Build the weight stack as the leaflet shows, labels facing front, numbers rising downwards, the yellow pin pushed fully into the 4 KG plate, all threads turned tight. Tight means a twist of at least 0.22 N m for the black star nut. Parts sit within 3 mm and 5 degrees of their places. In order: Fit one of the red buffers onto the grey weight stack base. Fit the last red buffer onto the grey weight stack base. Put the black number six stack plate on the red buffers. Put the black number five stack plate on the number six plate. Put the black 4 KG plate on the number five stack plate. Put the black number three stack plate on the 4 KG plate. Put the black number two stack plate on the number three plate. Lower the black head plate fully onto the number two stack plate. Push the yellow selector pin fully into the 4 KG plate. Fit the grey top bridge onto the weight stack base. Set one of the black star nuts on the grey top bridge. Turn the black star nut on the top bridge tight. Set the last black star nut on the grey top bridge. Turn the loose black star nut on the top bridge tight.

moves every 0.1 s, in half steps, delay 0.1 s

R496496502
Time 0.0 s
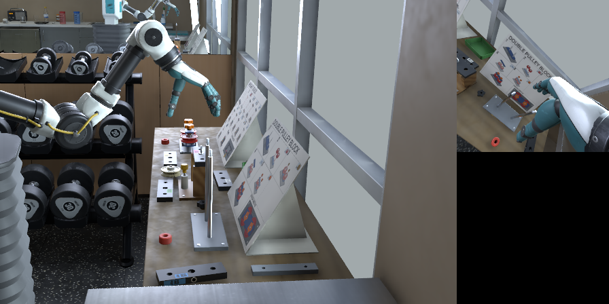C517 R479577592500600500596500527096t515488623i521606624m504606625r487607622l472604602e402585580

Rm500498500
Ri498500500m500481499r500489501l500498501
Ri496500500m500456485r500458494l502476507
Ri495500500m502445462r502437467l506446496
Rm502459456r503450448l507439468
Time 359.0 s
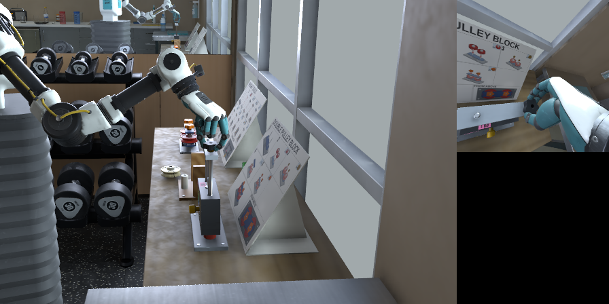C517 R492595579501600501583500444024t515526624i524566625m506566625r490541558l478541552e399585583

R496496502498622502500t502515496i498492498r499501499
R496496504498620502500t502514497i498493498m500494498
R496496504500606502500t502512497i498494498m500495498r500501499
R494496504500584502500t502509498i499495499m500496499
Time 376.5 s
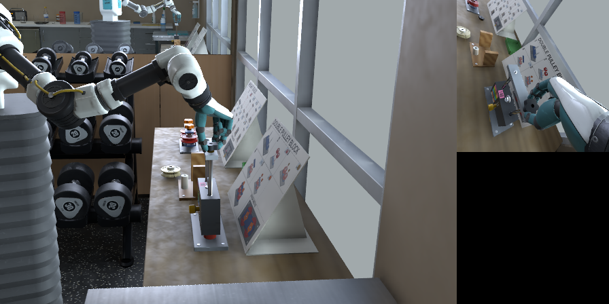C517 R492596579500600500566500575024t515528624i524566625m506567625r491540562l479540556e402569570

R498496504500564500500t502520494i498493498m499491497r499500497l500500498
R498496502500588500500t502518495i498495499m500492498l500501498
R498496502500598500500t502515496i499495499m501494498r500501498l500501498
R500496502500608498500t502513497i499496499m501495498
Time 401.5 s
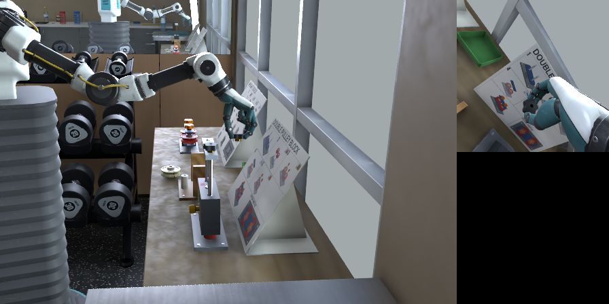C517 R511602631501598479593507537025t515527624i524567625m506565625r490543556l478542551e411572639

R472460395514462506500t502520494i498488496m501491497
R462460399518464506500
R446456407524466506500
R438456421524470506500m500492497
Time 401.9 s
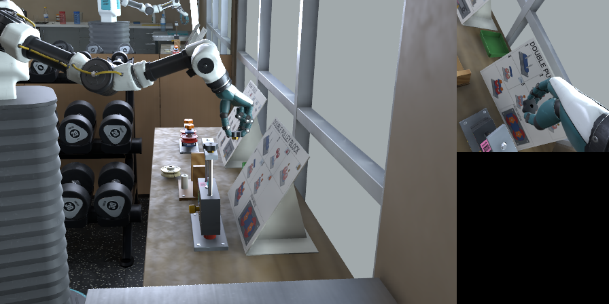C517 R507595611503599486580506559024t515527624i524567625m507565625r490543556l478542551e413559625

R441458445520476504500
R453466471514484504500
R470480493t501514496i498491498m500495498
hold
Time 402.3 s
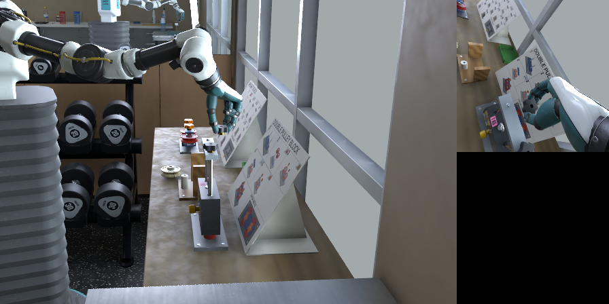C517 R498589599501600499569500572024t515527624i524567625m507565625r490543556l478542551e412550615

hold
hold
hold
hold
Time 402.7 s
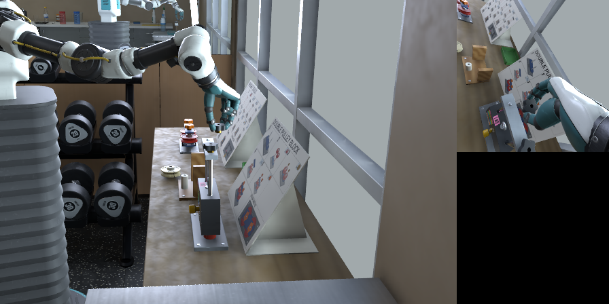C517 R496588599500600500569500573025t515526624i524567625m506565625r490543556l478542551e411550614

hold
hold
R492496504
R490496506
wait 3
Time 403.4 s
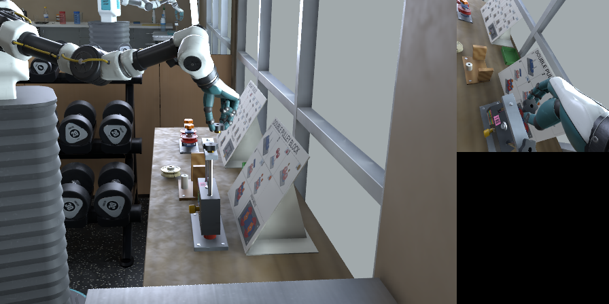C517 R496588599500600500569500573025t515526624i524567625m506565625r490543556l478542551e411552613

R490496506
R484498512
R478500514500500498500
R476500516
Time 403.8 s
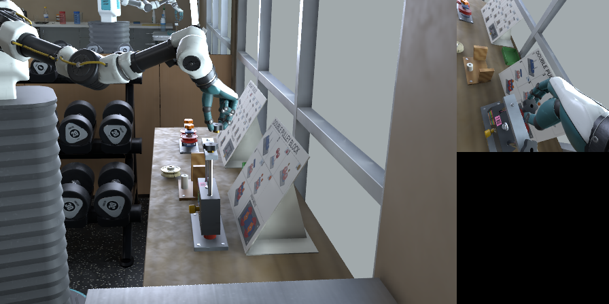C517 R495588600500600500569500573025t515526624i524567625m506565625r490543556l478542551e409554612

R476500516
R478502520
R478504520500502500500
R478506518
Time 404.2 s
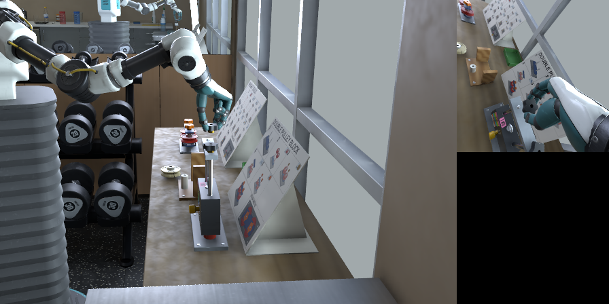C517 R491589603501600500569500573025t515526624i524567625m506565625r490543556l478542551e403561606

R482514514
R488520508
R494516506
hold
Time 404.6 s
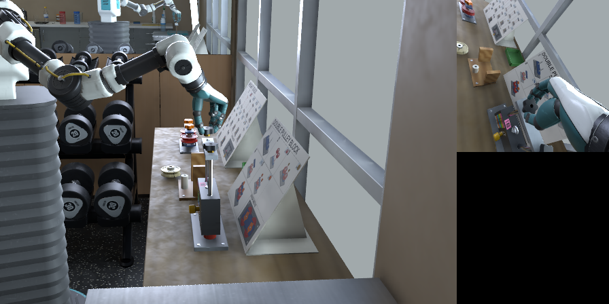C517 R489592605501600500569500572025t515526624i524567625m506565625r490543556l478542551e399565603

R496498502
hold
hold
R498498500
R498500500
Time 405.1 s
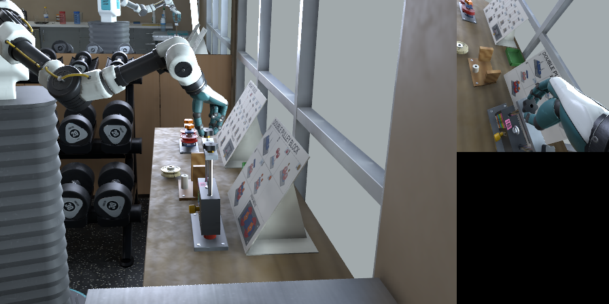C517 R489593605500600500569500572025t515526624i524567625m506565625r490543556l478542551e398565602

R498502502
R498504502
hold
R496500502500504502500
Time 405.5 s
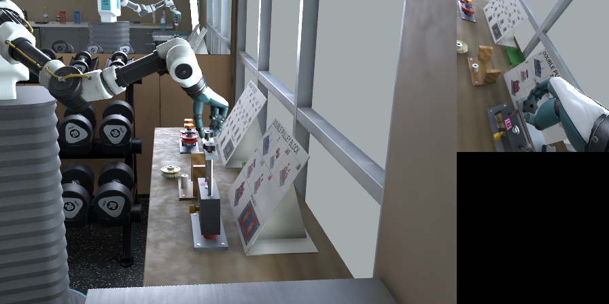C517 R489594605501600500569500572025t515526624i524567625m506565625r490543556l478542551e399565603

R494500500500530502500t502516496i497490497m500494498
R494500500500560500500t502517496m500493498
R494500500500582500500t503519495i498489497m500492498
R494500502500592500500t503520494i498488496m500492497
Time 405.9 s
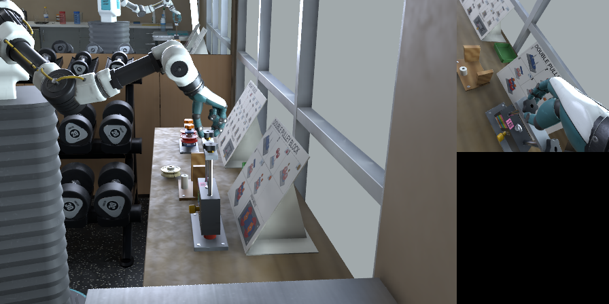C517 R489594605500600500585500553024t515527624i523567625m506565625r490543556l478542551e395567599

R494500502500598500500i498487496
R494502504500606500500t502519494m500491496
R494500504500612500500
R494500504500618500500
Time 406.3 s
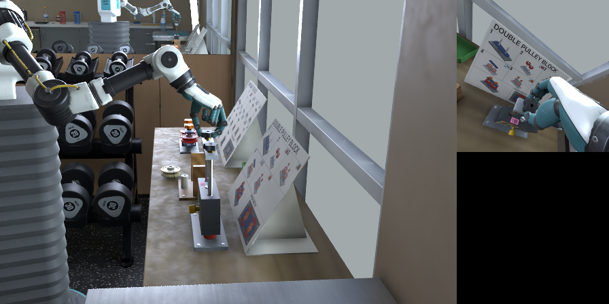C517 R489594604500600500600500491024t516528624i524568625m506565625r490543556l478542551e389574598

R494500502500622502500
R494500504500622502500
R494500504500620502500
R494500504498620502500
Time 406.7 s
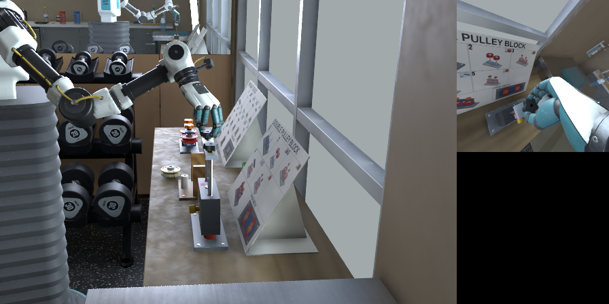C517 R489594605501600501564500423024t516528624i524568625m506565625r490543556l478542551e398582619

R494500504498614502500
R494500506498598502500
R494498504500576502500
R494494504500544502500
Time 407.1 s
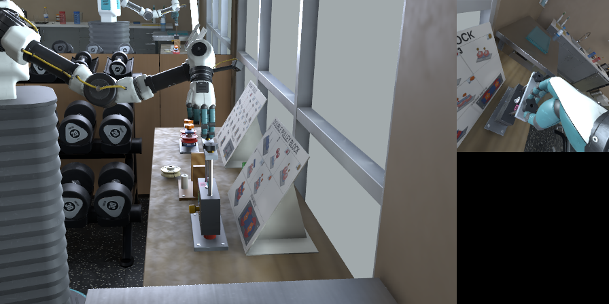C517 R489594605501600500500500400024t516527624i524568625m506565625r490543556l478542551e410573638

R494492504t500519494m501492498
hold
hold
R494496504500502500500t500512497i498491498m500494498
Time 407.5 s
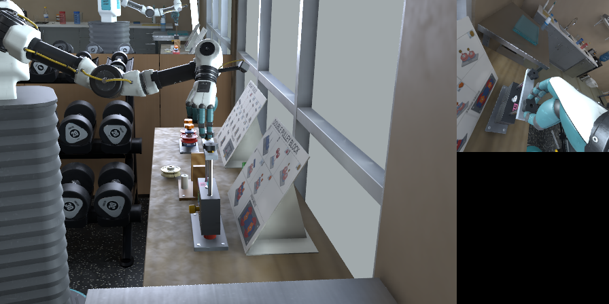C517 R489594605500600500487500401024t517527624i524568625m506565625r490543556l478542551e414567642

R494498504500504500500t500503499i499498499m500499499
Rt500498500i500501500m500501500
Rt500496500i500503500m500503500
Rt499493500i500506500m500508500r500500501l500500501
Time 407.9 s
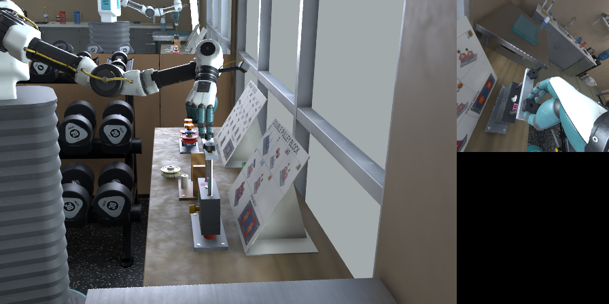C517 R488594605500600500485500401027t517526624i525570625m506567625r490543556l478542551e414567642

R494498502500494500500t499490500i499510500m500512500r500498504l501498503
R496498500500470500500t499493500i499509500r500499503l501497504
R496496498500440498500i499503500m500504500r500498506l500499503
R498496498500410498500t499499500i500498500l500499502
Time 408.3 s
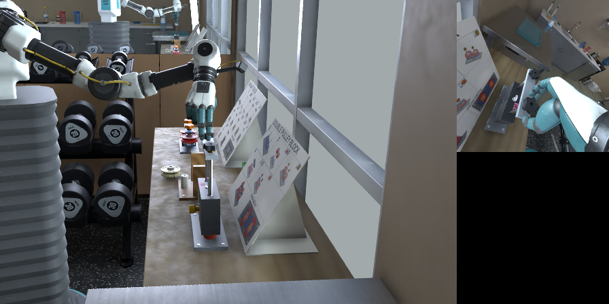C517 R488595605500600500497500400047t516517624i524580625m506578625r490541559l479540554e413569641

R496496498500394500500m500499500r500500504l500500502
R496496498500380500500r500501503
R498494500500374500500r500500502l501500502
R500494502500374500500r500500502
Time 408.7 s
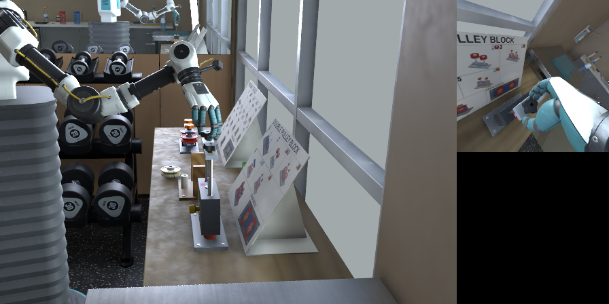C517 R488595604500600500563500422046t515516624i524577625m506578625r490541564l478540557e402582626

R500494502502374500500l500500502
R498494502502382500500r500500501l500500502
R498494502504390498500
R500494502504396498500
